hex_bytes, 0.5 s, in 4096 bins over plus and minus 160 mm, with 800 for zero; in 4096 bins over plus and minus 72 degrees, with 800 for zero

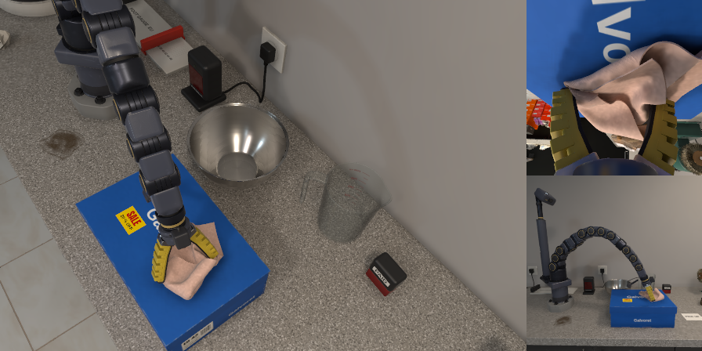R -79 692 306, 20 90 -38, 89 0 46, 67. Camera 1733, 6 81 58, 100 -8 0

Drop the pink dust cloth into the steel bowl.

7B58048077FC80780172D
